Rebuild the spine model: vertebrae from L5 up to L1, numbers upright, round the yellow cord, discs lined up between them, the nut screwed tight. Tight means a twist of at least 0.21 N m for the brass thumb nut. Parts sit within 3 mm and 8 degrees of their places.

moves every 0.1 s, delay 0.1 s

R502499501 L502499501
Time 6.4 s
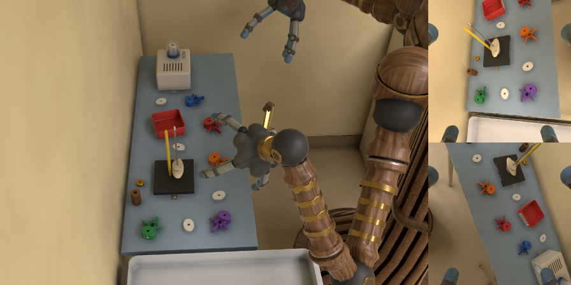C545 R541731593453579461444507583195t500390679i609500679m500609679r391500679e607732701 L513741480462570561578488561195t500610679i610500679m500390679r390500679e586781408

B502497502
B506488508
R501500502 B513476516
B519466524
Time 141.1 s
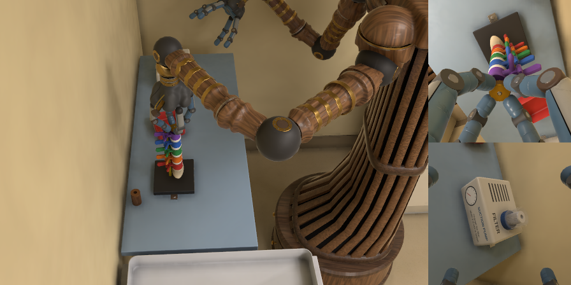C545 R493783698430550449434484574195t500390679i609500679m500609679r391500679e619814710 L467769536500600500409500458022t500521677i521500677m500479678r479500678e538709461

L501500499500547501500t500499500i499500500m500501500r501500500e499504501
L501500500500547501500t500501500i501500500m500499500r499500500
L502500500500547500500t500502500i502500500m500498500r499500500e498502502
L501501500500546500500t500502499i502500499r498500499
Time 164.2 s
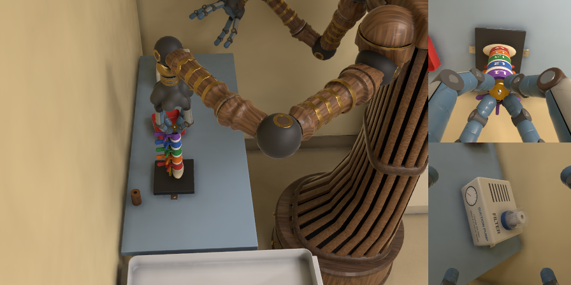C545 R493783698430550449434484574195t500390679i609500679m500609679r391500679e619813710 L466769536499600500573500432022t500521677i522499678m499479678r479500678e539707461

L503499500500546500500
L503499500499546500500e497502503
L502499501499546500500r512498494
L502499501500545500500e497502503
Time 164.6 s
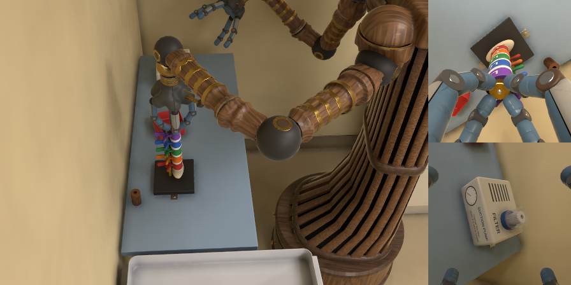C545 R493783698430550449434484574195t500390679i609500679m500609679r391500679e619813710 L466769536499600500510500401022t500521678i521500678m499479678r479500679e538708461

L502499500500545500500
L502499500500546500500e498502502
L502499500500546500500
L502499500500546500500
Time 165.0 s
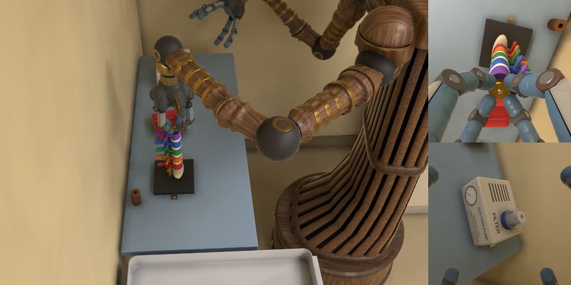C545 R493783698430550449434484574195t500390679i609500679m500609679r391500679e619814710 L467769537500600500443500418022t500521679i521501678m500479678r479500679e538709461

L502499500500546500500e498502502
L502499500500546500500
L502499499500546500500t500496498i494500497m501505497r506499497e498501502
L502499499500545500500t500499500i499500500m500501500r501500500
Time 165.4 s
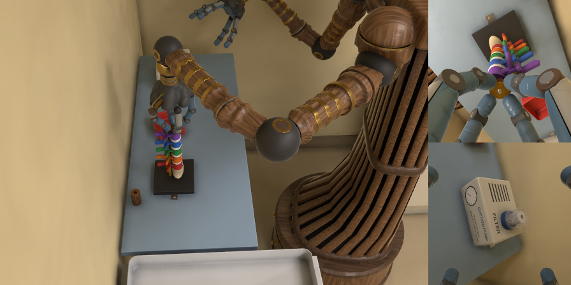C545 R493783698430550449434485574195t500390679i609500679m500609679r391500679e619814710 L467769537500600500403500475022t500522679i521501678m500480678r480500679e538710461

L501499500500545500500t500501500i501500500m500499500r499500500e497503503
Re499497498 L501500500500546500500t500501500i502500500m500498500r499500500
L501500500500546501500t500502499i502500499m500497499r498499499
L501500500500534501500t500503500i503500500m500497500r497499500
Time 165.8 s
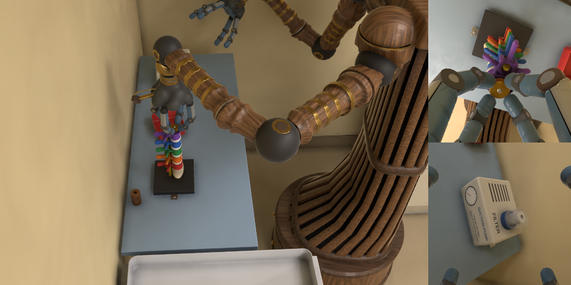C545 R493783698430550449434484574195t500390679i609500679m500609679r391500679e619813710 L467768537501600500407500536024t500523679i523501679m500479678r478500679e538711461

L502500500500514500500t500503500m500497500r497499500
Lr496500500
L501499500500500500500i501500500m500498501
Lm500498501
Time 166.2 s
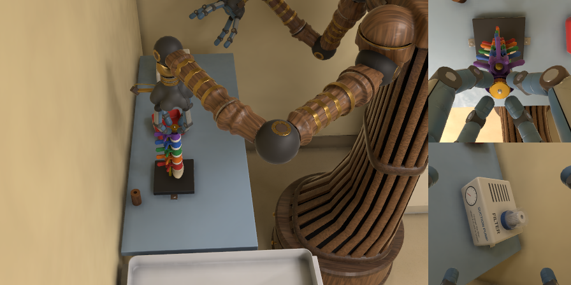C545 R493783698430550449434484574195t500390679i609500679m500609679r391500679e619813709 L467769536500600500428500569032t500526679i526501679m500475678r474499679e538712461

Li501499500r499501500
L501499501500487500500e499498501
L501499501500468500500
L501499500500457500500e500498500
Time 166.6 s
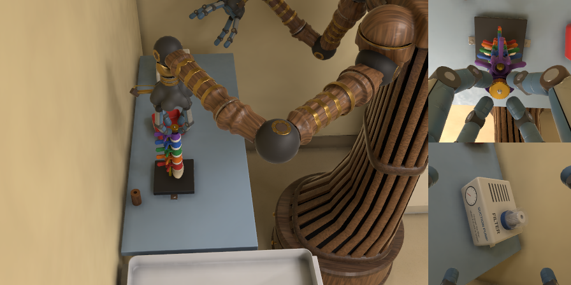C545 R493783698430550449434484574195t500390679i609500679m500609679r391500679e619813709 L467769536500600500422500563033t500526679i526500679m500474679r473500679e538711461

L502499500500455500500
L502499500500454500500e499500501
L501499500500454500500
L501499500500454500500e498498502
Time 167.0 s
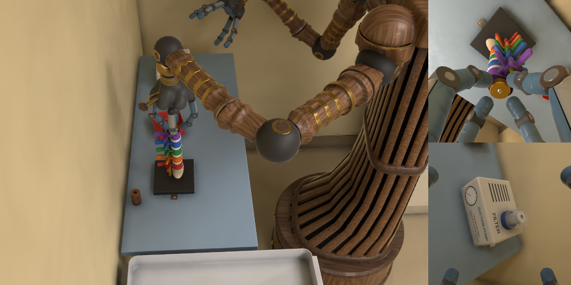C545 R493783698430550449434484574195t500390679i609500679m500609679r391500679e619813709 L467769537500600500400500500033t500527679i527500679m500474679r473500679e538711461

L501499500500454500500
L501499500500455500500e498498502
L502500500500455500500
L502499500500454500500e499496501
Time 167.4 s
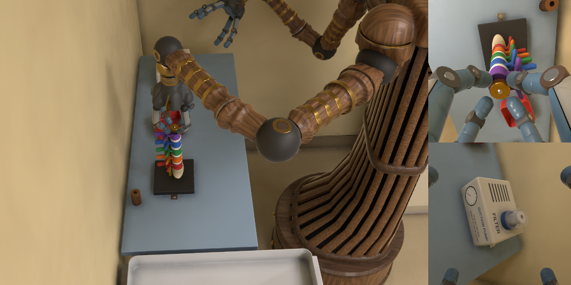C545 R493783698430550449434484574195t500390679i609500679m500609679r391500679e619813709 L467769536500600500430500428033t500527679i527500679m500474679r473500679e538710461

Re498501504 L501499500500454500500
L501499500500454500500e498497502
Re498501504 L501499501500454500500
L501498500500455500500e498496502
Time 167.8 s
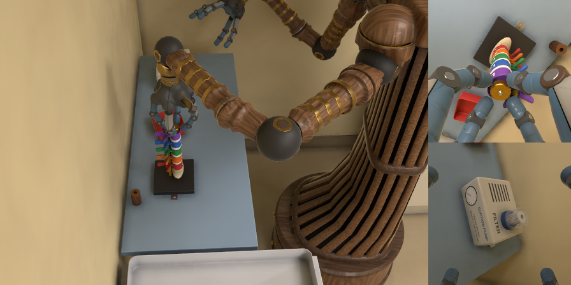C545 R493783698430550449434484574195t500390679i609500679m500609679r391500679e619813709 L467769536499600500495500400033t500527679i527500679m500474679r473500679e539709461

L501499500500455500500
L501498500500454500500e498497502
Re498501504 L501500500500454500500
L501499500500454500500e498496503
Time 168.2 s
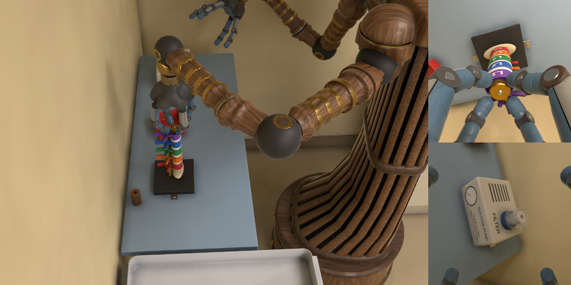C545 R493783698430550449434484574195t500390679i609500679m500609679r391500679e619813709 L467769537500600500554500416033t500527679i527500679m500474679r473500679e538707461

Re498500503 L501499500500454500500
L501498500500455500500
L502499500501455500500
L502501500501454500500e499500501
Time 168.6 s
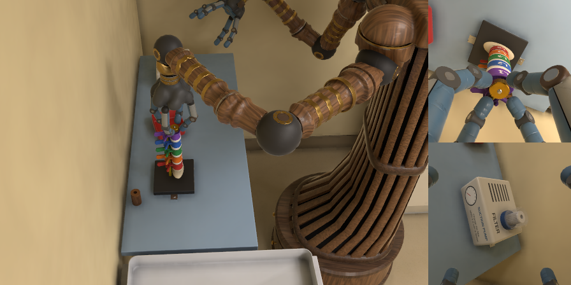C545 R493783698430550449434484574195t500390679i609500679m500609679r391500679e619813710 L467769537500600499598500479033t500527679i527500679m500474679r473500679e538705461

L501499500500454500500
L501499500500455500500e498497502
L501499501500455500500
L501499500500454500500e499494502
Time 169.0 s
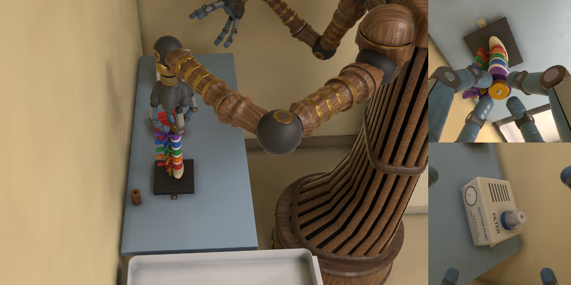C545 R493783698430550449434484574195t500390679i609500679m500609679r391500679e619813709 L467769536500600500588500548033t500527679i527500679m500474679r473500679e539704461

L501499500500454500500
L501498500500454500500
L502499500500454501500e499495502
L502500500500455501500
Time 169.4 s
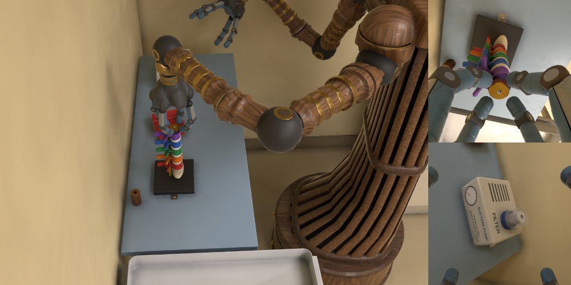C545 R493783698430550449434484574195t500390679i609500679m500609679r391500679e619813710 L467769537501600500535500594033t500527679i527500679m500474679r473500679e539702461

L501499500500455500500t500495500i495500500m500505500r504500500
L501498500500454500500e498496502
L501499500500457500500t500495500i495500500m500505500r505500500e499492502
L502499500500474500500t500495500i495500500m500505500r505500500
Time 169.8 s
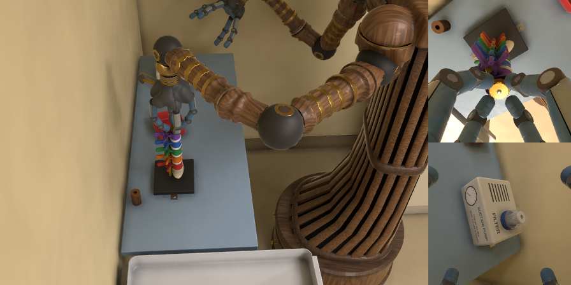C545 R493783698430550449434484574195t500390679i609500679m500609679r391500679e619813710 L467768537500600500466500594026t500522679i523500679m500477679r476500679e539700461

Lt500500499i500500499m500501500r505500500
Lt500498499i497500499m500503499r501500500
L501500500500500500500t500490495i485500493m500514493r511500494
Lt500484492i477500487m500522487r519500488
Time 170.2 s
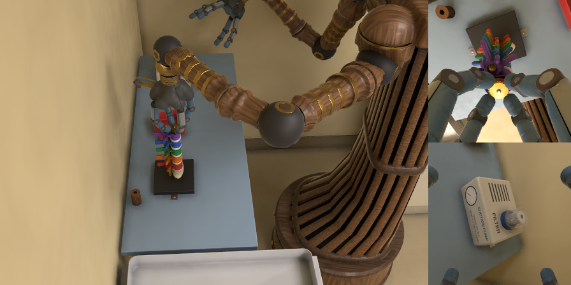C545 R493783698430550449434484574195t500390679i609500679m500609679r391500679e619813709 L467769537501600500452500588024t500522679i523500679m500478680r479500679e539698461

L502500500500503500500t500484491i476499486m500523486r520500487
L502500500500520500500
L502500500500537500500t500484491i476500486m500523486r519500489e498506501
L502501500500545500500t500486492i479500488m500519489r513499493
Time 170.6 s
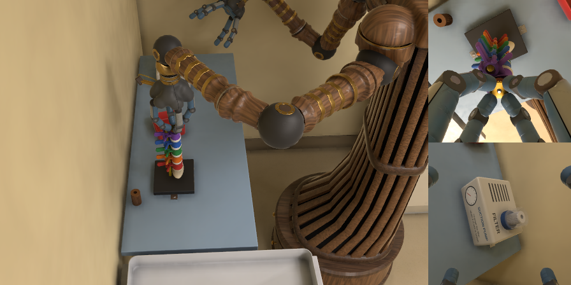C545 R493783698430550449434484574195t500390679i609500679m500609679r391500679e619813709 L467768536500600500471500596010t500514675i517500676m500484676r484501675e539699461

L501503501500546500500t500492495i483499490r515500491e497507502
L501503501500546500500t500491495i481499489m499517489r516500490
L502503501500546499500m499519489r517500490
L502503501500546499500t500490494i479499487m499520488r518500489e497507502
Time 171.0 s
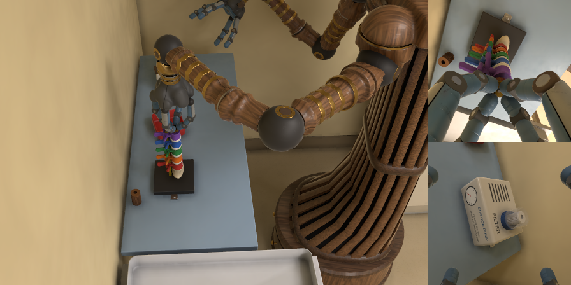C545 R493783698430550449434484574195t500390679i609500679m500609679r391500679e619813710 L467768536500600500539500592010t500514675i517501677m501484676r484500676e539701461

L502503501500546500500t500489493m499521487r519500488
L502503501500546500500i477499486m499522486r520500487
L502503501500547499500t500488492i476499485m499523485r521500486e497506502
L502503501500547499500t500487492i475499484m499524484r522500485
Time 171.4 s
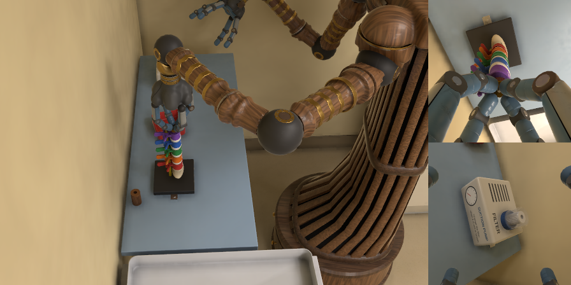C545 R493783698430550449434484574195t500390679i609500679m500609679r391500679e619814710 L467768536499600500589501545010t500514675i517501677m501484676r484500676e539704461

L502503501500546499500
L502503501500546500500t500486491i474499483m499525483r524500484e497507502
L502503501500546500500
L502503501500546499500e497503503
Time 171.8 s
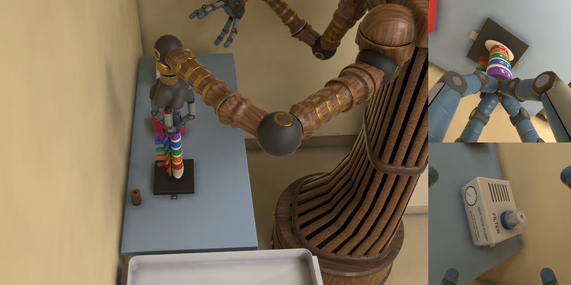C545 R493783698430550449434484574195t500390679i609500679m500609679r391500679e619813709 L466768536499600500597501476010t500513675i517501677m501484676r484500676e539705461

L502502501500546499500
L503502501499546500500
L503502501500546500500e498504502
Re499499500 L503502500500546500500
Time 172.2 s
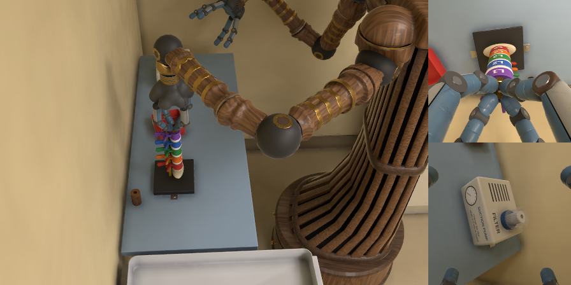C545 R492783698430550449434484574195t500390679i609500679m500609679r391500679e619813710 L466768536499600500559500419010t500514675i517501677m500484676r484500676e538707461

L503502500500546500500
L503502500500546500500
L503502500500546500500e497505503
Re499499501 L502502500499546500500i475499483r523500484
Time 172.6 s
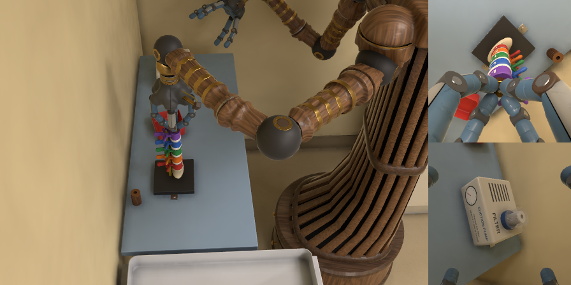C545 R493783698430550449434484574195t500390679i609500679m500609679r391500679e619813709 L466768537500600500493500400010t500514675i517501677m500484676r484500676e538708461

L502502500499546500500
L502502500500546500500
L502502500500546500500e498506502
L502502499500546500500
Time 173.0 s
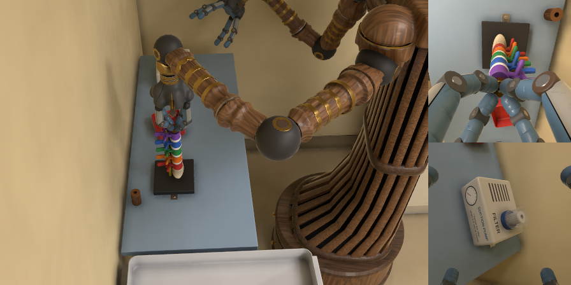C545 R493783698430550449434484574195t500390679i609500679m500609679r391500679e619813709 L467768537500600500430500428010t500514675i517501677m501484676r484500676e538709461

L502502499500546500500e499505501
L502502499500546500500
L502502499500546500500e498502502
L502502500500546500500
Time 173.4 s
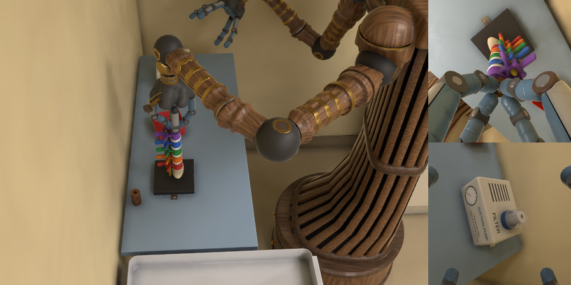C545 R493783698430550449434485574195t500390679i609500679m500609679r391500679e619814710 L467768537500600500400500490009t500514675i517501677m501484676r484500676e538710461

L502502500500546500500e498503502
Re500497498 L501502500500546500500
L501502500500543500500
L501502500500527500500
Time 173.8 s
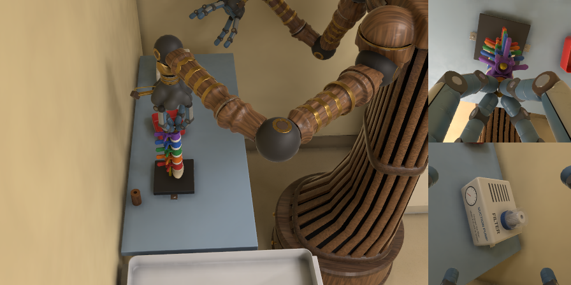C545 R493783698430550449434484574195t500390679i609500679m500609679r391500679e619814710 L467768537500600500417500556009t500514675i517501677m501484676r484500676e538710461

hold
hold
L501499500500500500500
hold
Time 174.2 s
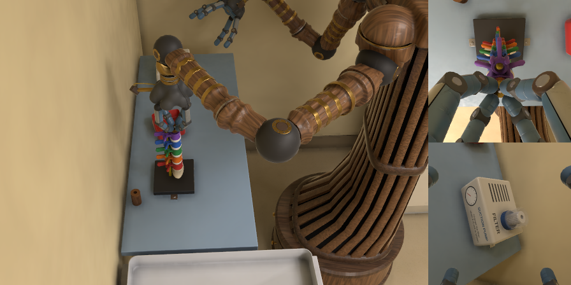C545 R493783698430550449434484574195t500390679i609500679m500609679r391500679e619813709 L467768536500600500427500568010t500514676i516500677m499484676r483501676e538711461

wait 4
Lt500489493i479500486m501521486r521499487
Lt500499498i492500494m501507494r508499495
Lt500510502i507500501m501493501r494499501
Lt500514503i512500502m501488502r489499502
Lt500515505i513500504m501486504r487498504
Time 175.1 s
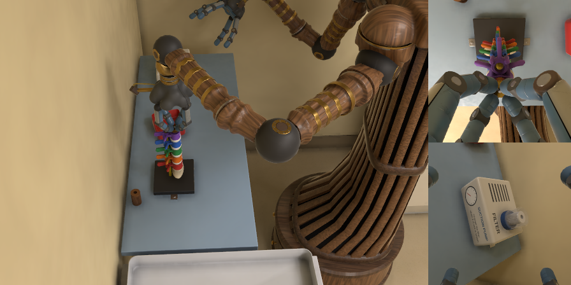C545 R493783698430550449434484574195t500390679i609500679m500609679r391500679e619813710 L467768536500600500426500568011t500514675i516500676m499484676r483502676e538711461

Lt500507502i508500502m501492502r492499502
Lt500501501i502500501m500498501r498500501
Lt500499500
Lm500501500
hold
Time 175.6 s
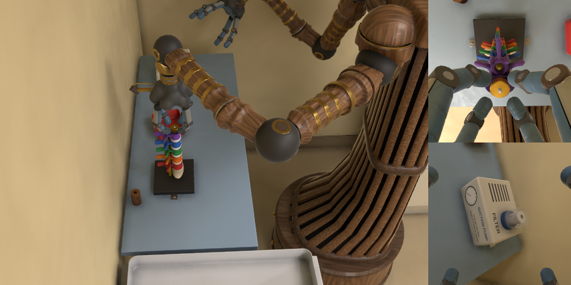C545 R493783698430550449434484574195t500390679i609500679m500609679r391500679e619813709 L466768536500600500427500568036t500528679i528500679m500472679r472500679e538711461

hold
L501500500500480500500
L501500500500459500500e499499501
L501500500500453500500
L502500500500453500500e498500502
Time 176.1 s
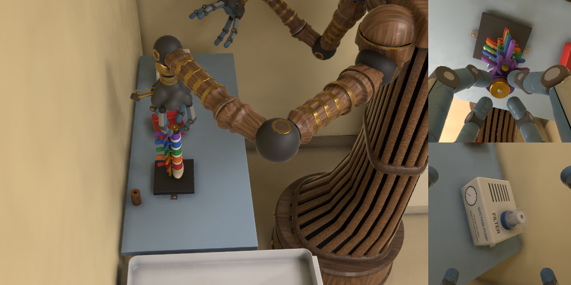C545 R493783698430550449434484574195t500390679i609500679m500609679r391500679e619813709 L466768536500600500406500534036t500528679i528500679m500472679r472500679e538711461

L502501501500453500500
L501500501499453500500e498497502
L501500500499453500500
L501500500500452500500e498499502
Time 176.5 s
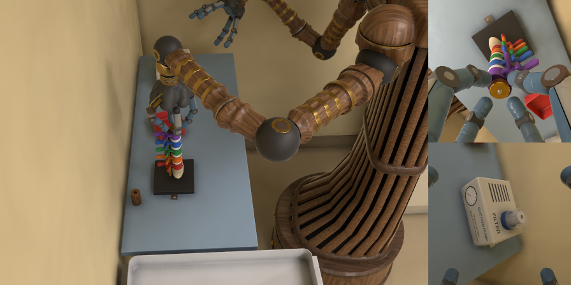C545 R493783698430550449434484574195t500390679i609500679m500609679r391500679e619813709 L466768536500600500407500463036t500528679i528500679m500472679r472500679e538710461

L501501500500452500500
L501500500500453500500e498499502
Re498501504 L501500500500453500500e498497502
L502500500500456500500
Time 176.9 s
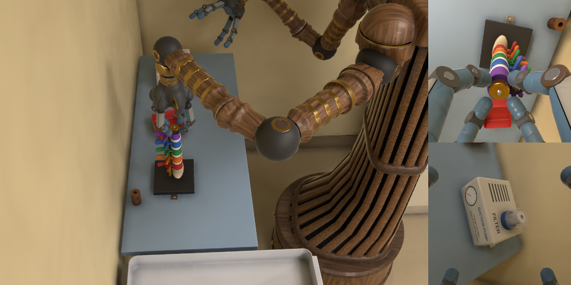C545 R493783698430550449434484574195t500390679i609500679m500609679r391500679e619813709 L466769536500600500456500410036t500528679i528500679m500472679r472500679e538710461

L501500500500473500500
L501499500
hold
hold
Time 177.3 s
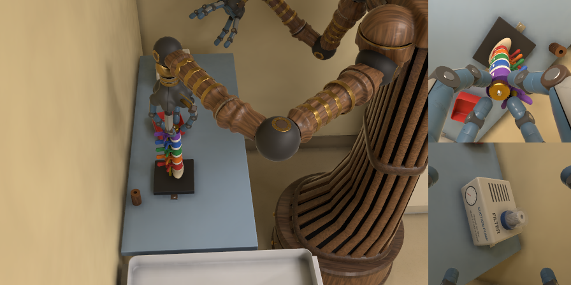C545 R493783698430550449434484574195t500390679i609500679m500609679r391500679e619813710 L467769536500600500488500401036t500528679i528500679m500472679r472500679e538709461

Lt500496500i496500500m500503500r503500500
Lt500494500i494500500m500505500r505500500
Lt500494500i494500500m500505500r505500500
Lt500494500i494500500m500505500r505500500
Lt500495500i495500500m500500499r506500500
